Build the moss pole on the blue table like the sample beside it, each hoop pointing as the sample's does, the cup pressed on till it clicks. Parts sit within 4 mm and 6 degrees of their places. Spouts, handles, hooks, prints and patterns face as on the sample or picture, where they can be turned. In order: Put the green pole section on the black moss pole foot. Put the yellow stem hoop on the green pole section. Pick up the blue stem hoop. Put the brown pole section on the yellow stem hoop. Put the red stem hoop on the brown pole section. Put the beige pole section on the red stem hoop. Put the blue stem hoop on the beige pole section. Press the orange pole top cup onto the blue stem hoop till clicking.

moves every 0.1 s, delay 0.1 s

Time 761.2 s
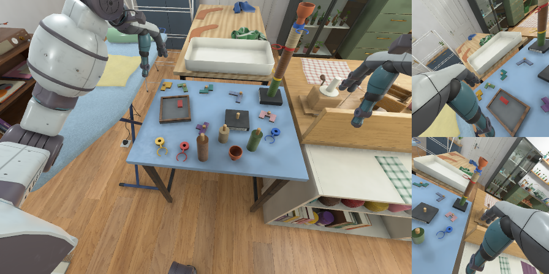C554 R599572334501600500531499595119t521486652i530630654m506630655e656572231 L452580399501600500470500405119t521513652i530370654m506370654e379596312 E518554

hold
Le492492499
Le481480498
Le473471497
Le472468496
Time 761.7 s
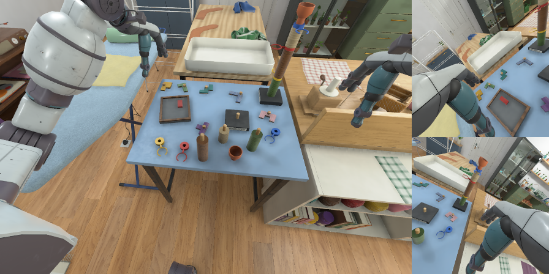C554 R599572334501600500531499595119t521486652i530630654m506630655e656572230 L452580399500600500470500405119t521513652i530370654m506370654e375593311 E518554

L500500499e473467496
L500501499e475467495
Le478467496
Le480467496
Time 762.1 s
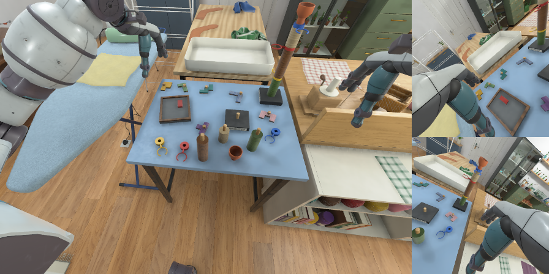C554 R599572334501600500531499595119t521486652i530630654m506630655e656572231 L452580399500600500470500405119t521513652i530370654m506370654e363577310 E518554

L499500500e482469496
L499500500e485472496
Le491482497
hold
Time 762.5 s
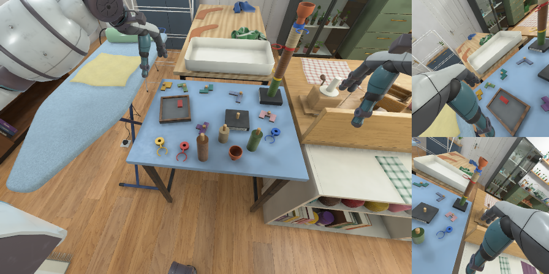C554 R599572334501600500531499595119t521486652i530630654m506630655e656572231 L452580399500600501470501405119t521513652i530370654m506370654e357566309 E518554

hold
hold
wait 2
E500487
E500464
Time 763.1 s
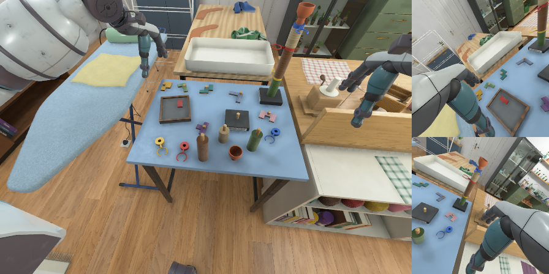C554 R599572334501600500531499595119t521486652i530630654m506630655e656572231 L452580399500600501470501405119t521513652i530370654m506370654e357566308 E518554

E500441
E500434
E500449
hold
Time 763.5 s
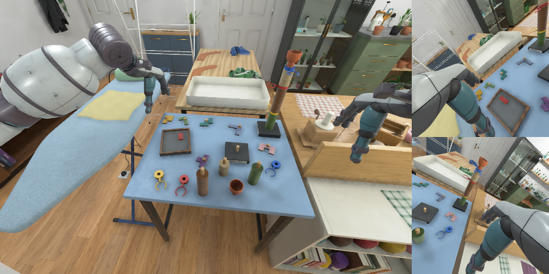C542 R599576331501600500531499595119t521486652i530630654m506630655e656576227 L452584397500600501470501405119t521513652i530370654m506370654e357570306 E518542

hold
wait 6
Li502500500m501500500
Li503500500m502500500
Li503500500m503500500
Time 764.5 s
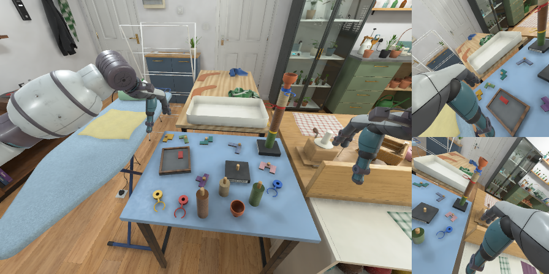C538 R599578330501600500531499595119t521486652i530630654m506630655e656578227 L453586396500600501469501405119t521514652i531371654m506370654e357571305 E518538

hold
hold
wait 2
L505501497499502500500t500499500i500504501m500501500
L511503494499504500500t500496501i500507501m500505500
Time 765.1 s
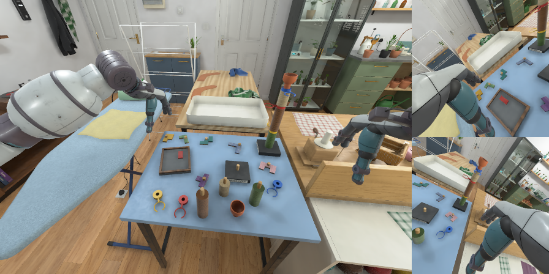C538 R599578330501600500531499595119t521486652i530630654m506630655e656578227 L453586396500600501469501405119t521514652i533371654m509370654e357571305 E518538

L523507488500506500500t500493501i500510501m500508500
L534510483500509500500t500490501i500510500m500510500
L543512478500511500500t500489501i501510500m500511500
L546512476500511500500t500489500i501510500m500511500
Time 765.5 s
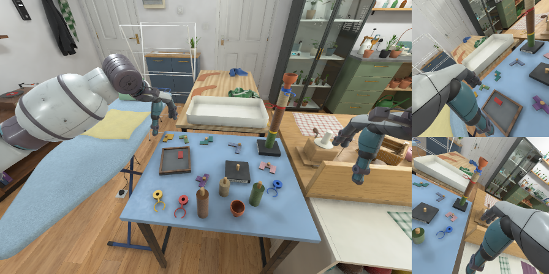C538 R599578330501600500531499595119t521486652i530630654m506630655e656578227 L463589390500600500460500408102t522504653i533384655m509380654e362576308 E518538

L548513474500510500500t500489500i500510500m500511500e521515514
L548513474500510500500t500489500i500511500m500511500e523515515
L548514474500510500500t500490500i500511500m500511500e525516515
L548515474499510500500t500490500i500511500m500511500e526519514
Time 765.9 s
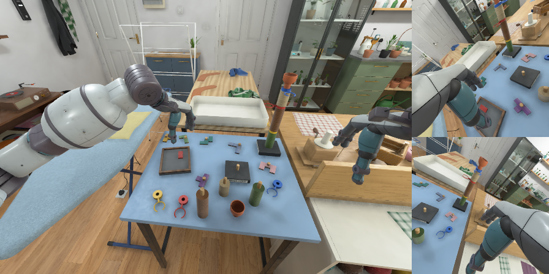C538 R599578330501600500531499595119t521486652i530630654m506630655e656578227 L482594380500600501447500415075t522491653i534397655m509394654e371582314 E518538

L548514474499510499500t500491500i500510500m500511500e528517514
L548514474499510499500t500490500i500510500m500511500
L548514474500509500500t500491500i500511500m500511500
L548514474500509500500t500490500i500506500m500511500
